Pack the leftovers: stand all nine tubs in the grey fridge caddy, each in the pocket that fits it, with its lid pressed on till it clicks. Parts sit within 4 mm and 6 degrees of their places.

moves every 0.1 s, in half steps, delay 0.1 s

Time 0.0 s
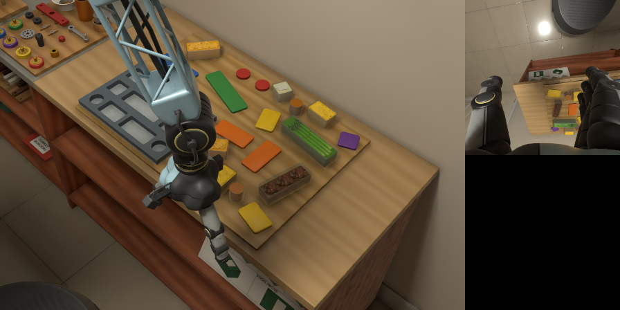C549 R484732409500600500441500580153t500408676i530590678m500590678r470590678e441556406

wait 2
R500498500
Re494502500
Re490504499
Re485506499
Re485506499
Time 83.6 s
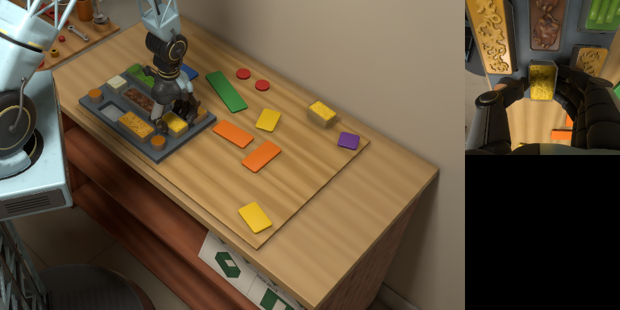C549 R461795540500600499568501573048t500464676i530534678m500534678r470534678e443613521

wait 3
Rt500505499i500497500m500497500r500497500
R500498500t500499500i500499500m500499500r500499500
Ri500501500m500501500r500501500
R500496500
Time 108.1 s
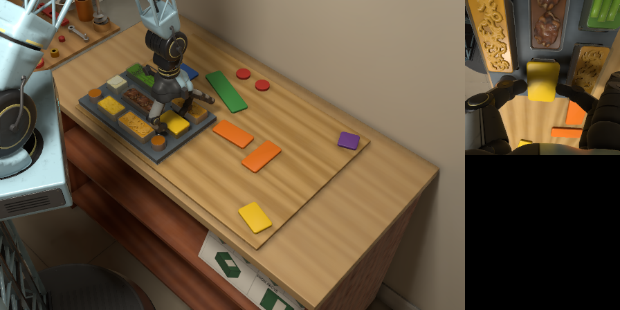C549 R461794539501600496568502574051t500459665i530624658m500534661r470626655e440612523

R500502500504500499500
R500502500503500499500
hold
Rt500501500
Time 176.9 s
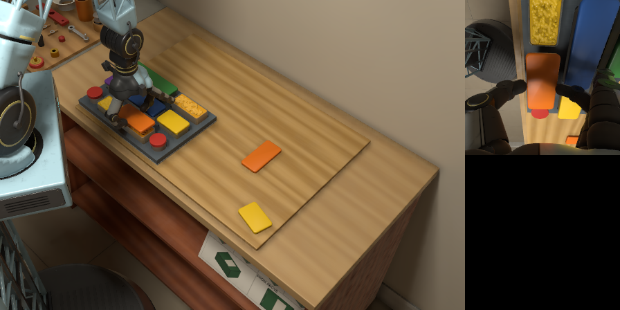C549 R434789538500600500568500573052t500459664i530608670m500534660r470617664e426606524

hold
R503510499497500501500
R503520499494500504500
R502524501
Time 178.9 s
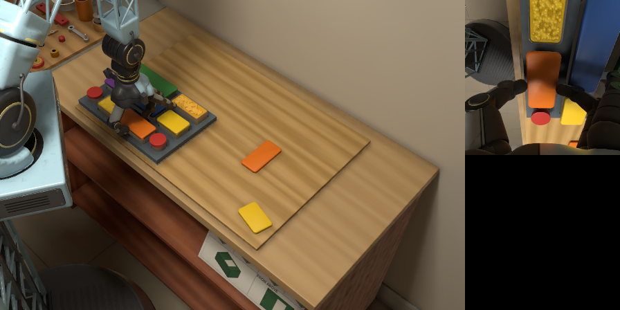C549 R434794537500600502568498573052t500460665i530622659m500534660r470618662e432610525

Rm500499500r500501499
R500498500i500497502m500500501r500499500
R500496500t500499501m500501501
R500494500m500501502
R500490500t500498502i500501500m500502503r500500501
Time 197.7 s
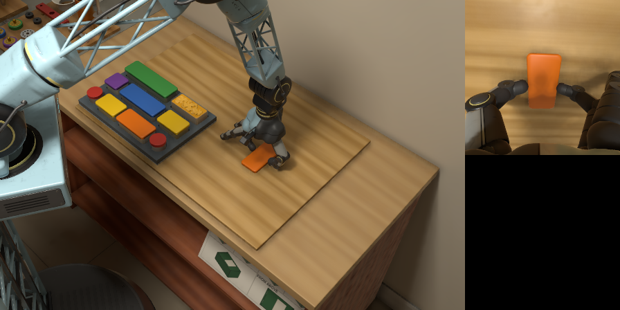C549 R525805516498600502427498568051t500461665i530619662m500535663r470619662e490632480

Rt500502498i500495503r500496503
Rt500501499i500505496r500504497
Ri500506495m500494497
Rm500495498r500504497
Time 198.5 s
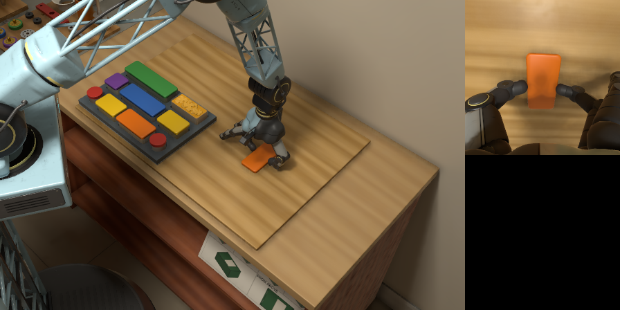C549 R525806516498600502427498568051t500461662i530625656m500534660r470623659e490632481

Ri500501500m500496499r500504497
hold
hold
R498500499t500500501i500500499r500502498
R498488499i500500499r500502498
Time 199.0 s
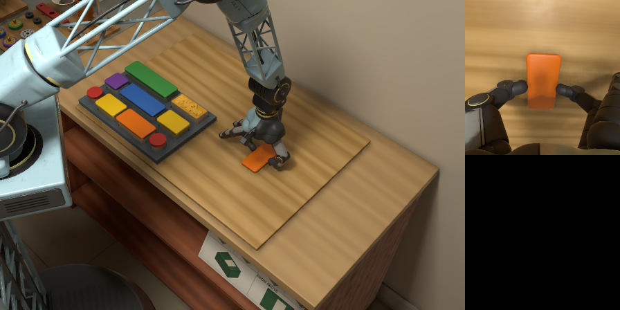C549 R525806516498600502427497568051t500460662i530626656m500534660r470626656e490632480

R498464499i500501499
R498438499500500500500i500498502r500502498
R497416501t500502500i500498502
R494408506500496500500i500499501
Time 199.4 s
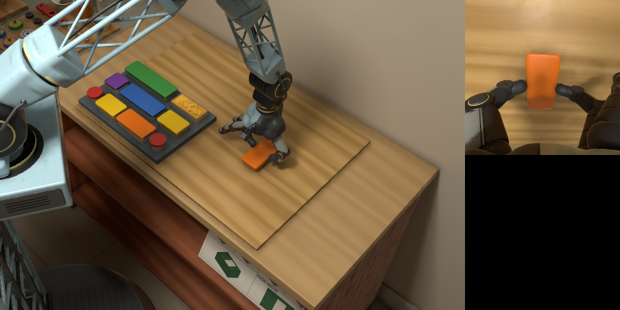C549 R525799516498600502427497568051t500459664i530626655m500533660r470626655e488627478

R483420513500486500500t500502500r500502498e461442490
R466444524498472499500e464456504
R442472545498456499500m500497500e470474519
R426488561498442499500e475484529
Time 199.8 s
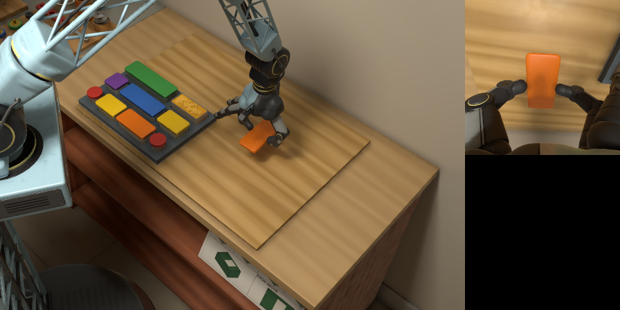C549 R520783520498600501418498558051t500459664i530625656m500533660r470629653e479614477

R408498569498426499500e477490536
R399498577500412500500e478494539
R396500578500406500500
R396500578500404500500
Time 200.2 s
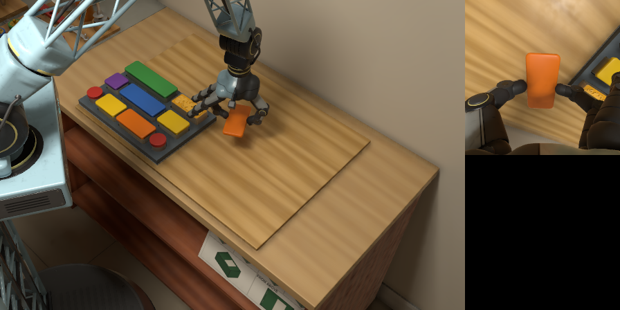C549 R502782534498600500400498507051t500459664i530625656m500533661r470629653e474612485

R396500580500406500500
R396502578500412500500
R408508569502428501500
R423516556502446501500
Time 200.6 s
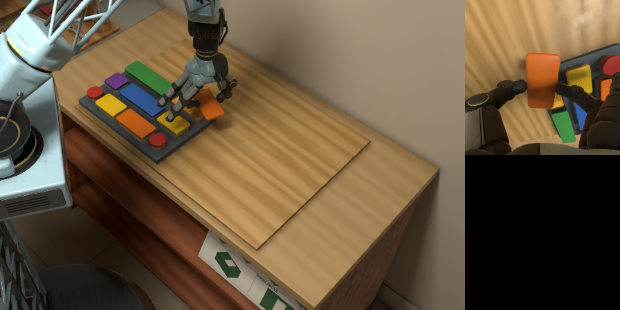C549 R481782550499600499416499446051t500459664i530625656m500533661r470629653e470614493

R449532537502464501500
R471540522502478501500
R488532509500490500500
hold
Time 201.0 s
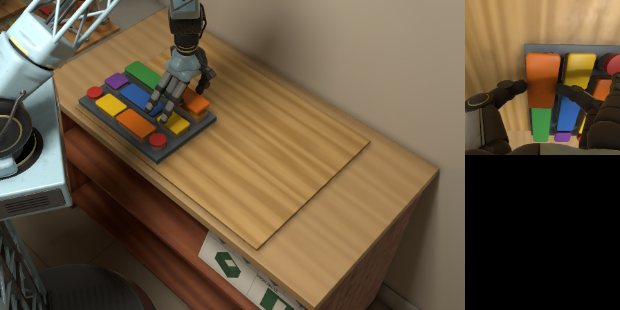C549 R472789557499600499431499427051t500459664i530625656m500533661r470629653e470619501

R500500500
hold
hold
hold
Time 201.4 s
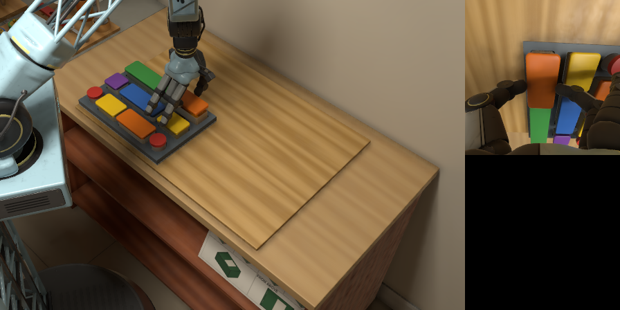C549 R471789557499600499432499427051t500459664i530625656m500533661r470629653e470619501

hold
R502510494504500499500
R501520490509498499500
R501522490
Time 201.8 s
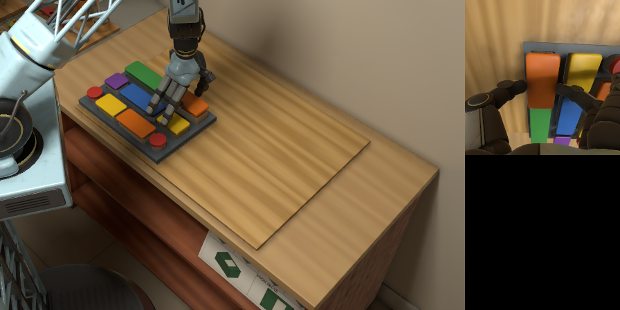C549 R472791556500600502432501427051t500459664i530625656m500533661r470629653e470619501

R499514497504500501500
R501508504
R500504506
R499502508
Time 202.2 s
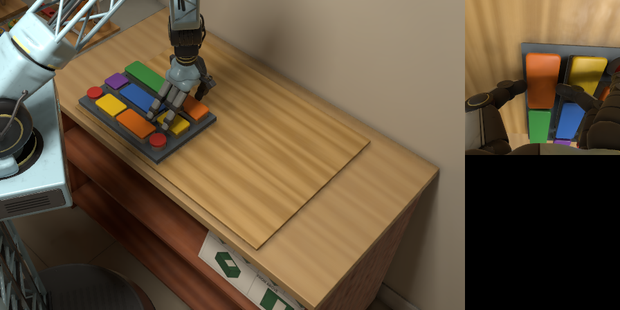C549 R472793556499600504432502427051t500460664i530625656m500534661r470629653e471620501

R500502511497500501500
R500504506496500501500
R501502503496500501500
R499502502496500501500i500501500
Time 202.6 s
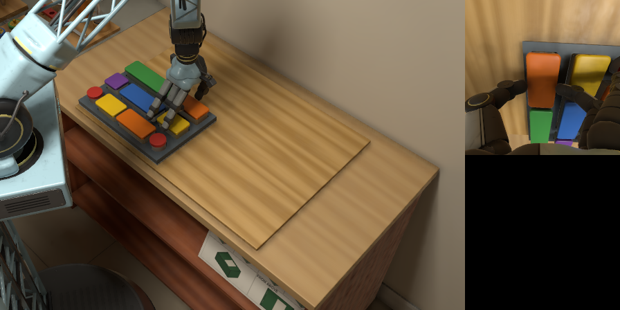C549 R472794557499600502432501427050t500460664i530625656m500534661r470629653e471622502

R500502500495500502500
Ri500501499
hold
R500502500498500499500
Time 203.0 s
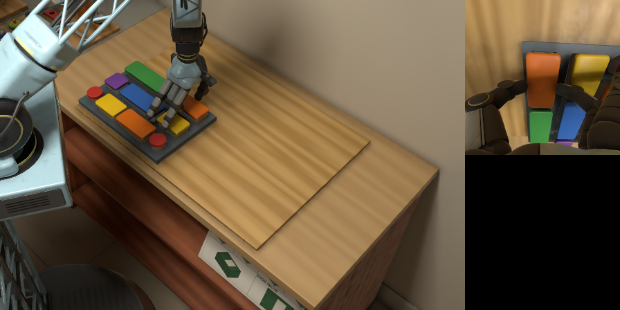C549 R472794557498600499432498427050t500460664i530626656m500533661r470629653e473623502

hold
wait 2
R500500500m500498499
R500498500t500501500m500500501
R500496500t500499501m500501501
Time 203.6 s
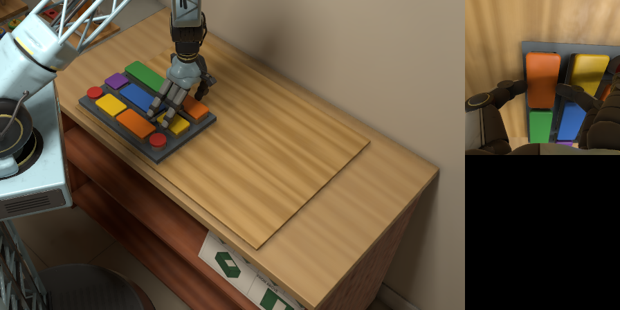C549 R472794557498600499432498427050t500460664i530626655m500534661r470629653e472623503

R501494498t500499502m500501502
R501490498t500498502m500501502
R500486500t500496505i500499501m500505507r500498502
R500478500t500496507m500508511r500497503
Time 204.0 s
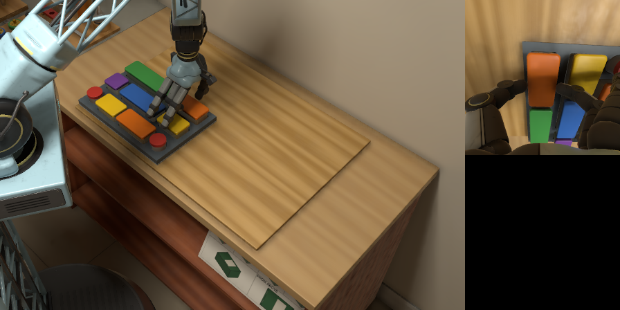C549 R472793557498600499432498427053t500459666i530626655m500535664r470629653e472623502

R500472500t500497505m500507509r500497503
R500462500i500499501
R498458499r500498501
R500470500t500501499r500499501
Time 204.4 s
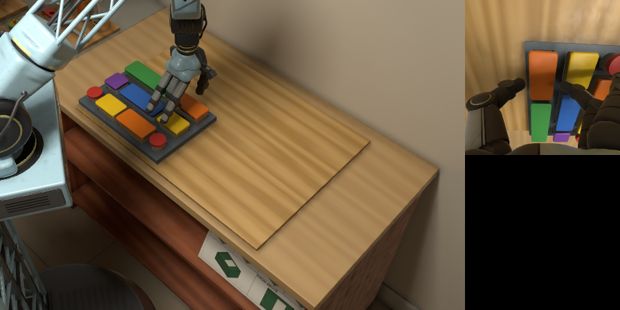C549 R472785557498600499432498427066t500454672i530625656m500543674r470625656e471618498

hold
R500500500t500500499
hold
hold
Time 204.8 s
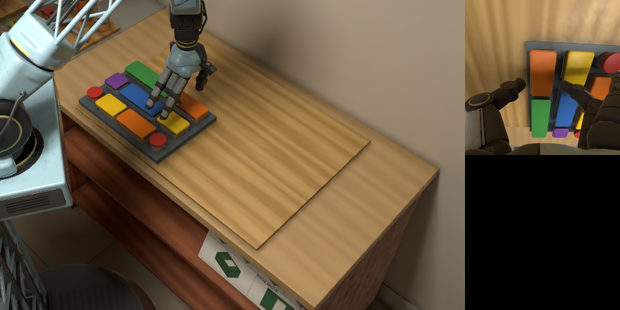C549 R472784557498600499432498427065t500455671i530625657m500543674r470625656e471617497

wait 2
Rt500504504i500502499m500495502r500502498
hold
Rt500504504m500495502r500502498
Rt500505504i500501499m500495502r500502498
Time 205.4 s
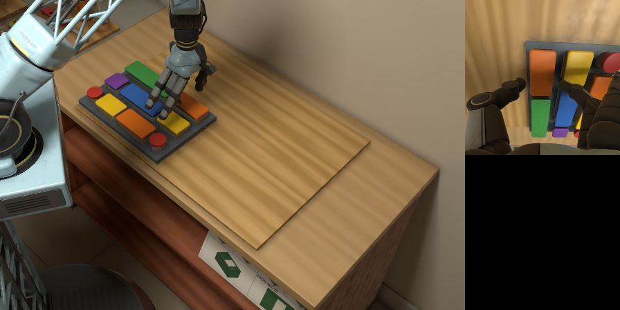C549 R472784557498600499432498427061t500456674i530627655m500540675r470626656e471617497

Rt500507503i500503497m500495502
Rt500509502i500503497m500495502
Rt500512501i500502498m500495502r500502498
Rt500513500m500495502
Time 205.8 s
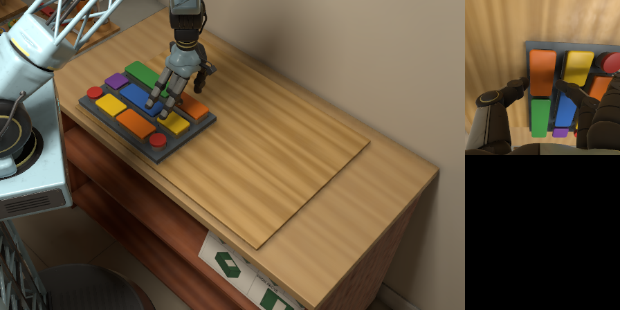C549 R472784557498600499432498427047t500464678i530627655m500534678r470626655e471617497

Rt500513499m500495502
Rt500513498m500494501
Rm500493500
Rm500492499
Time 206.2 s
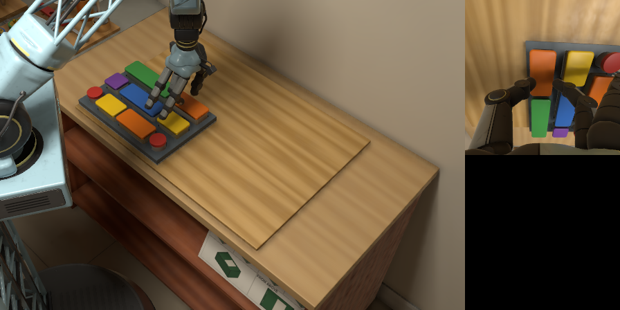C549 R472784557498600499432498427029t500477677i530627654m500529680r470627655e471617497

Rm500492499
R500500500501500498500m500492499
R500502500503500497500m500492499
R498504499503500497500
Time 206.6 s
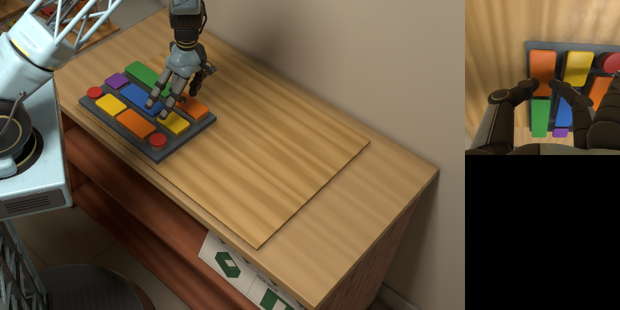C549 R472784557498600499432498427015t500482676i530627654m500520679r470627655e470617497

R499506497
R501506498
R501508498
R499506497
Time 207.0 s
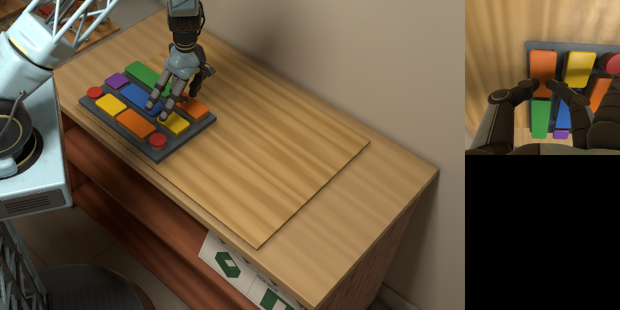C549 R472785557500600500432500427009t500483676i530627654m500515678r470627655e469616498

R499506497
R499506497
R500508500
R498506499
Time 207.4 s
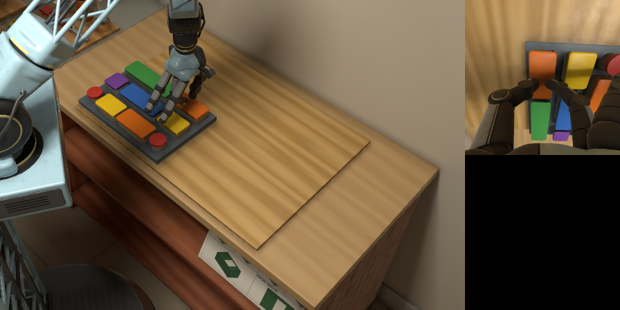C549 R472786557500600500432500427009t500483676i530627654m500515678r470627655e470617499

R498506499
R499506497
R500506500
R500510500
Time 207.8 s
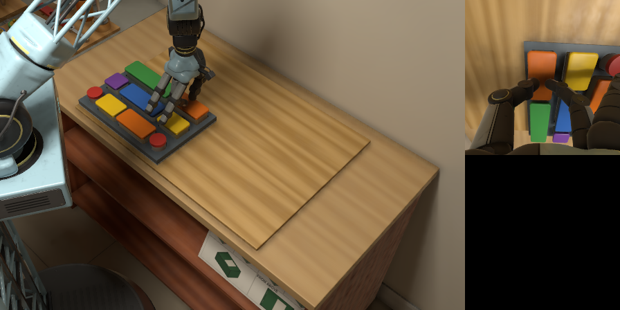C549 R471788557500600500432500427009t500483676i530627654m500515678r470627655e470618500

R500518500
R501526498498500499500
R501532498t500501500
R501536498t500500501m500499500
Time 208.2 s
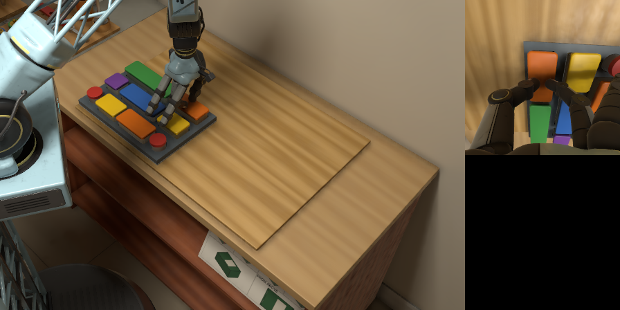C549 R471789557500600500432500427009t500483675i530627654m500515678r470627655e470619502

Rm500498501
Rm500495501
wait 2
R499516497
R498498495
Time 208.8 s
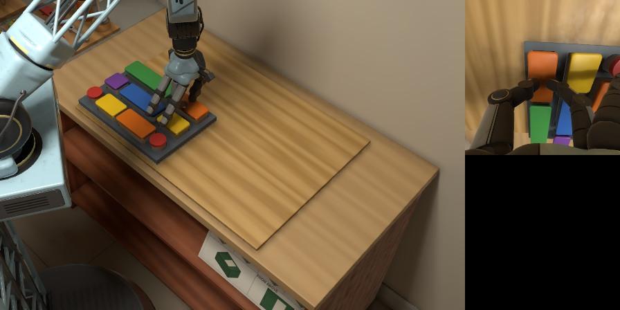C549 R471790557501600500432501427009t500484675i530627654m500516677r470627655e469619502

R493482485
R483472469500500500500
R466474441m500499500
R451492421e461454497
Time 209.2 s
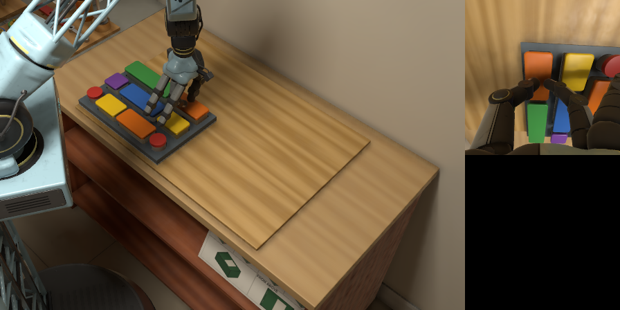C549 R470787554500600500432500427006t500483676i530627654m500512678r470627655e468616499

R454510426e464472513
R467522448e472492524
R484530473e489510526
R495530490e500518525
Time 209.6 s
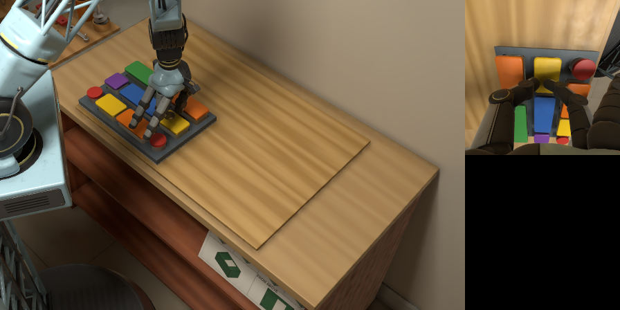C549 R461788540500600500432501427005t500483676i530628654m500511678r470627655e460610502

R499528497e504522525
R499534497e505526527
R499536497e507528524
Re510528520
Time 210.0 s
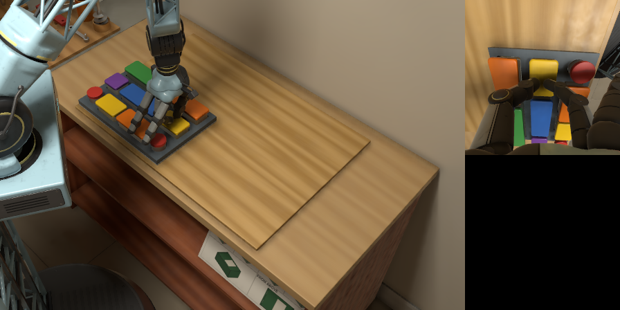C549 R461790540501600501432502427005t500484675i530628654m500512677r470627655e459610504

hold
hold
R499514497
R498496495
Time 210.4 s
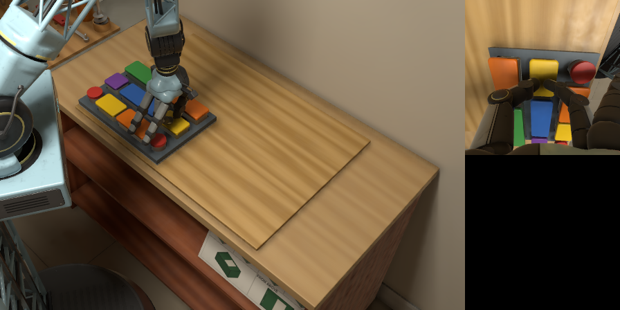C549 R461790540502600501432502427005t500483675i530628654m500511677r470627655e459610504

R493482485
R484470467
R468476440
R457492417
